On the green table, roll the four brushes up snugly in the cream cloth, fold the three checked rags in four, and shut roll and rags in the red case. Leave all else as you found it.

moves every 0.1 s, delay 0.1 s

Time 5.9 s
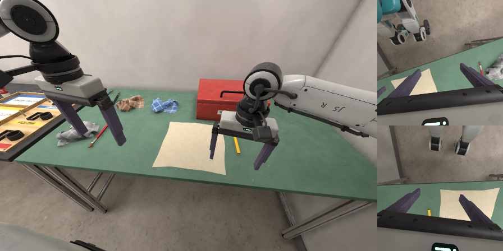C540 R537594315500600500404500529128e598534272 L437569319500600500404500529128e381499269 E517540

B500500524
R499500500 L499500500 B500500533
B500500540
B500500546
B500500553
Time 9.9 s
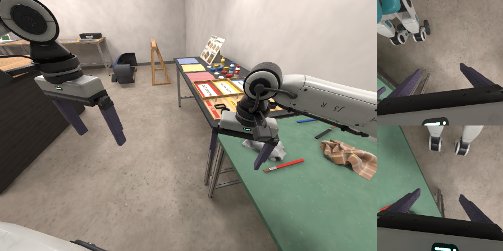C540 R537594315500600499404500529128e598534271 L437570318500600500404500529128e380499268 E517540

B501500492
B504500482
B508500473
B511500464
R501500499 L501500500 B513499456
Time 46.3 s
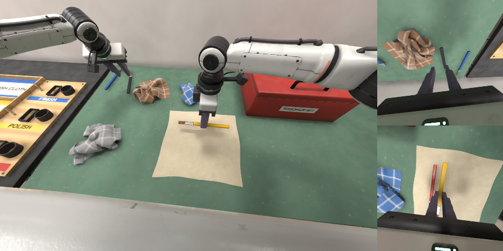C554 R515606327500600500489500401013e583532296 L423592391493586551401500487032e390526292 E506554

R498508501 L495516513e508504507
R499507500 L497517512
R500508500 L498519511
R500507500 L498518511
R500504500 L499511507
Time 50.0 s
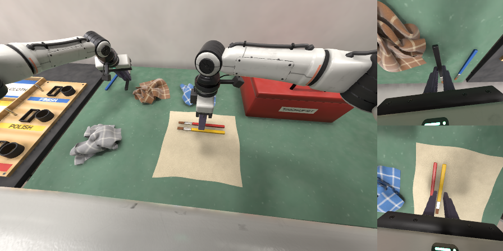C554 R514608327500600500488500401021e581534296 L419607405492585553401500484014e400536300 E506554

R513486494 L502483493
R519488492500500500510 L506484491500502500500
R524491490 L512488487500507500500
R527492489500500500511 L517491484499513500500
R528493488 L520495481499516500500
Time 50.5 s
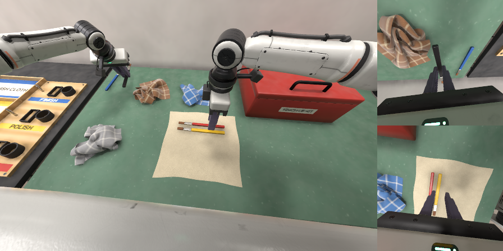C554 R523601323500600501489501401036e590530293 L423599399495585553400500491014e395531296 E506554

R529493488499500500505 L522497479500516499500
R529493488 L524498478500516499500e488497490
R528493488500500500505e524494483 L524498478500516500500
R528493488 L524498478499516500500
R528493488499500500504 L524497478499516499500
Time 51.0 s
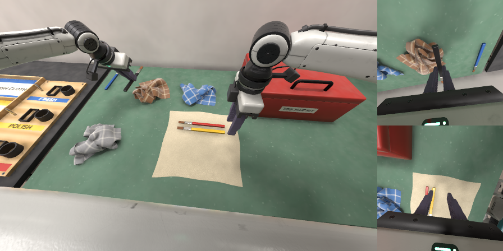C555 R539596317500600501489501401046e605528284 L435596387511585552402500522014e388528290 E506554

R529494488 L524498478500516500500
R529493488500500499505 L523498478500516500500
R529493488500500499500 L523498477499516500500
R528493488499500500505 L523498477499516500500
R528493488499500500500 L524498477500516499500
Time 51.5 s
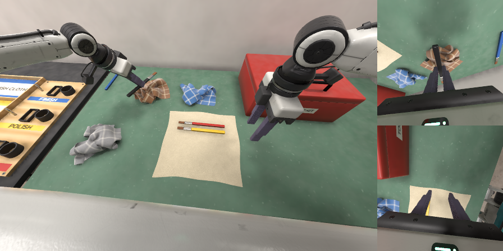C554 R555592310500600501489501401060e618527273 L448595375526585546414500550014e384529286 E506554

R527493489 L524498477500516499500
R516496493 L523497477500516500500e498499498
R505499498 L523497477499516500500e500498500
L522498477499516500500e500499500
L523498476500517500500e500501500
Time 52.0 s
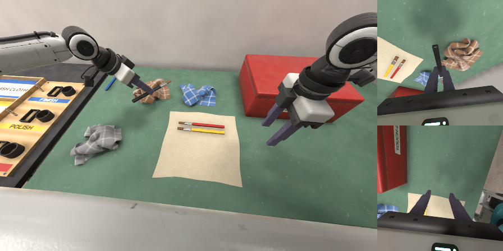C554 R564591307500600501489501401060e625527263 L461594363539585535433500574014e382530285 E506554

L523497477500516500500e502500502
L523499478500516500500e504499504
L523501480500514500500
L524502482499512499500
L525503483499512499500
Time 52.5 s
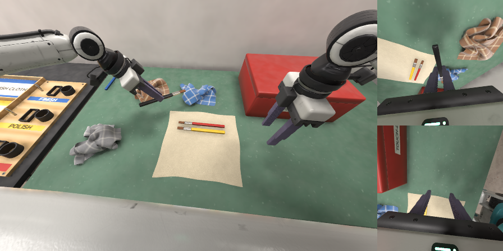C554 R564590307500600500489500401060e625527263 L474593351548585523457500590014e384529286 E506554

L524504484500511500500
L525504484500511500500
L525504484500511500500
L524504485500511500500
L524504484500512499500e514499511
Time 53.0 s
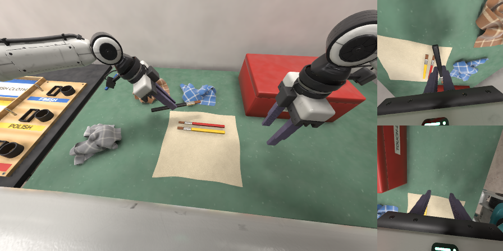C554 R564590307500600500489500401060e625527263 L487595342551585512477500597014e389531292 E506554

Re500497499 L524504484500512499500e513499511
L524504485500511500500e515502511
L524504484500511500500
L524504484500511500500
L522504486500511500500
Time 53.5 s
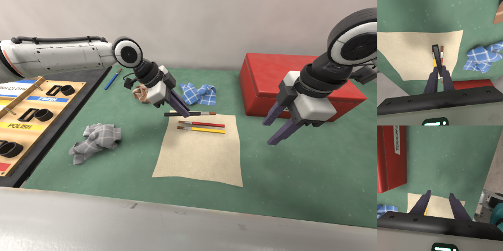C554 R564589307500600500489500401060e625526263 L501597333553585500499501600014e397531298 E506554

L519506488500510500500
L514508491500506499500
L510510494
L507512498
L505513499500500500500
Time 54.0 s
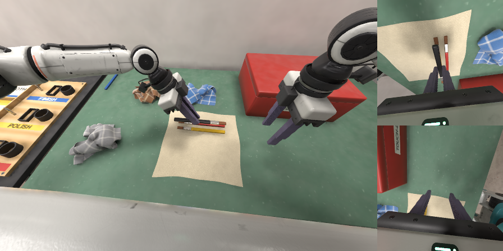C554 R564589307500600500489500401060e625526263 L509601328553585494511501599014e405534302 E506554

L504513500
L503512500
L501508500
hold
L500500500
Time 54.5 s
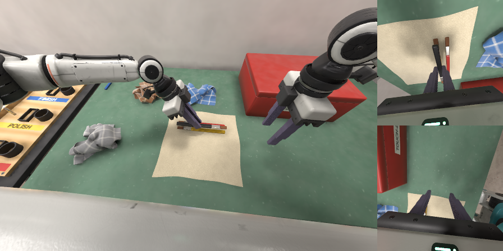C554 R564589307500600500489500401060e625526263 L511607328553585494511501599014e407537303 E506554

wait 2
L500502500500501501500
L500504500
L501506500
L501506500501500500500
L500506499
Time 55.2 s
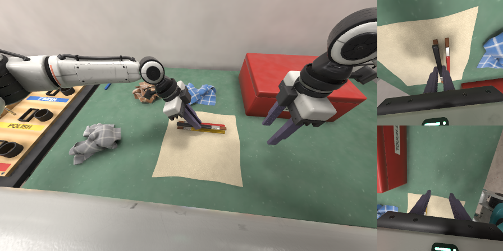C554 R564589307500600500489500401060e625526263 L511609328552585493512501599014e407538304 E506554

L500505499e500498500
L500503500
L500501501
L500502500
L500502500
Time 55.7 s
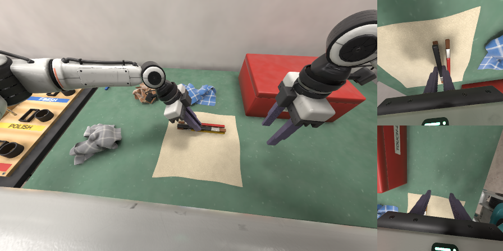C554 R564590307500600500489500401060e625526263 L511611328552585494512500599014e408539304 E506554

L500503500
hold
L500502500
hold
hold
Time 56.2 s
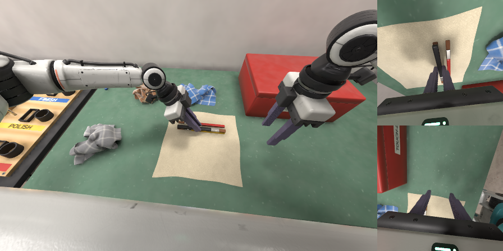C554 R564590307500600500489500401060e625526263 L511613328552585494512500599014e408539304 E506554

hold
L500500500500500500506
hold
L500500500500500500510
L500500500500500500508
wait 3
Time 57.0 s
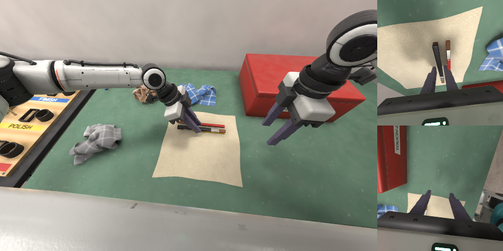C554 R564590307500600500489500401060e625526263 L511613328552585494512500599024e408539304 E506554

hold
hold
hold
L497493500
L495485500
L494482501
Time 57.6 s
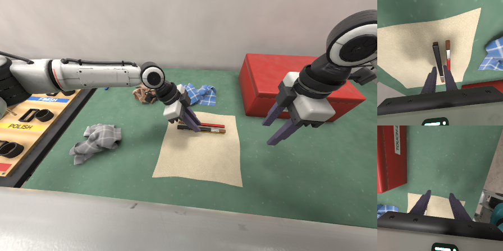C554 R564590307500600500489500401060e625526263 L510611328552585494512500599022e407539303 E506554

L494483501
L492483502
L488485503499499499503
L482487507500494499500
L477489511500490499500
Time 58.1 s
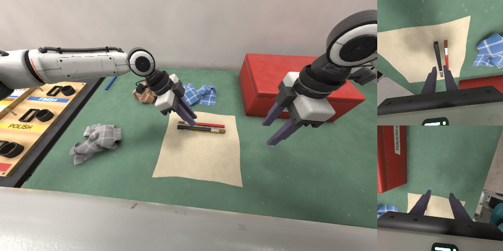C554 R564590307500600500489500401060e625526263 L505602329553585495509500600022e402535301 E506554

L473491514500488499500e479493486
L470492515500487499500e478492484
L469492515500487500500
L469493515500487500503
L468492515500488499500
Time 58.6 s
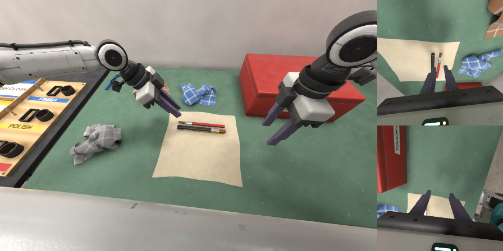C554 R564590307500600500489500401060e625527263 L489597337554584508486500599028e390532293 E506554

L468492515500488499500
L468492515500487499500
L469493515500487500503
L468493515500487500500e487496484
L468493515500487499500e487495483
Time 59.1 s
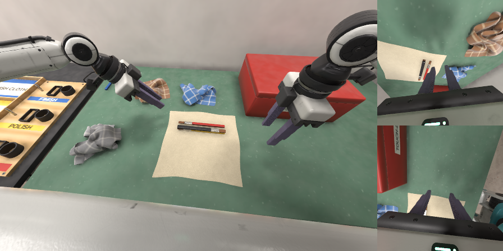C554 R564590307500600500489500401060e625526263 L472593345552583521462500593031e380532283 E506554

L468492515501488499500
L468493515501488500503
L468493516500487500500
L467495518500487499500
L467498519500487499500
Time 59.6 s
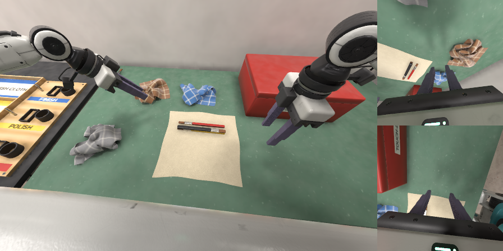C554 R564590307500600500489500401060e625527263 L454589354546582534441500581034e374531274 E506554

L468500520501487500500
L468502522501488500500
L467503523501488500500
L467504522501487500500
L468504522501487500500e500498499
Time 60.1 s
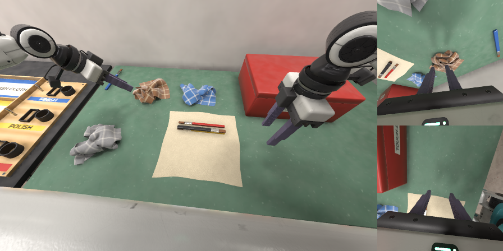C554 R564590307500600500489500401060e625527263 L436589365538581545424500565034e372532270 E506554

L468504523501488500500
L468503523501488500500
L467503522501487500500
L467503522501487500500
L467504522501487500500
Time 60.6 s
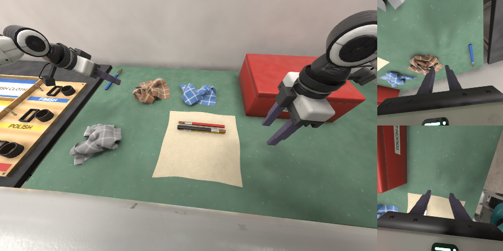C554 R564590307500600500489500401060e625526263 L419591376528580553412500547034e372532271 E506554

L467504522501487500500
L467503522501488500500
L468504522501488500500e507498510
L470506521501487500500
L474506520502488500500
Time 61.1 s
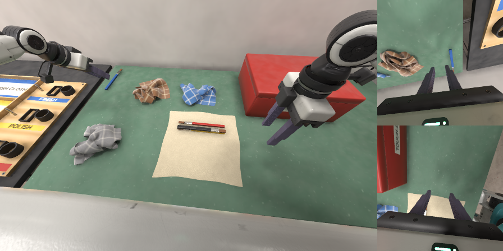C554 R564590307500600500489500401060e625526263 L400593389514579559403500523034e375532276 E506554

L480510518501493500500
L487514516
L494517515
L497518514
L498518514
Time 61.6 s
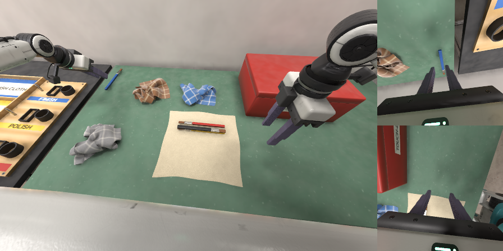C554 R564590307500600500489500401060e625526263 L392600399509579561401501514034e380535283 E506554

L498517513
L498511507
L499504502
hold
hold
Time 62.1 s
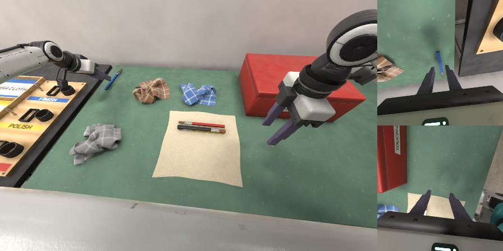C554 R564590307500600500489500401060e625526263 L391606403509579561401500514034e385539288 E506554

L501504504500499500500
L501508507
L502510508
L501510508500500501497
L501510508
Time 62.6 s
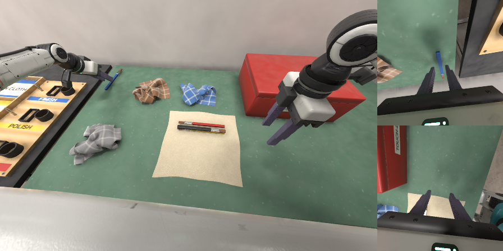C554 R564590307500600500489500401060e625526263 L392610406508579561401500513034e388541290 E506554

L501510508
L500510508
L501510508
L501505505
hold
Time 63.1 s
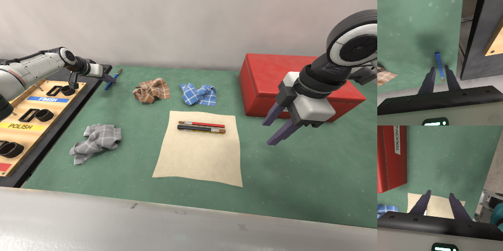C554 R564590307500600500489500401060e625526263 L392615410508579561401500514031e395545296 E506554

hold
L499500500500499500489
hold
hold
hold
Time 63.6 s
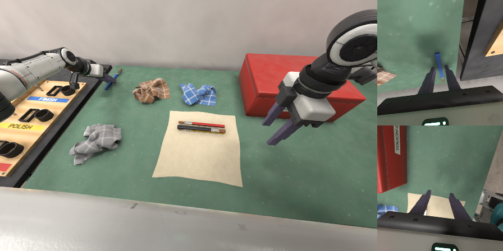C554 R564590307500600500489500401060e625526263 L392615410508579561401500513031e396546296 E506554

hold
hold
L500500500500500500490
hold
L500500500500500500494
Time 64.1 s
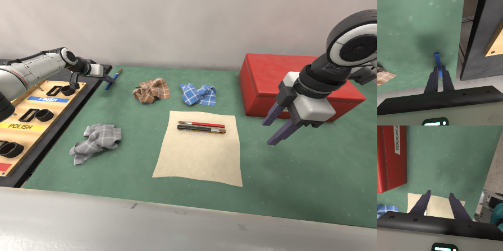C554 R564590307500600500489500401060e625526263 L392615410508579561401500513012e396546296 E506554

L500500500500500500494
L500500500500500500494
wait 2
L501491496
L502482493
L501478491e484481489
L502479490500501499500
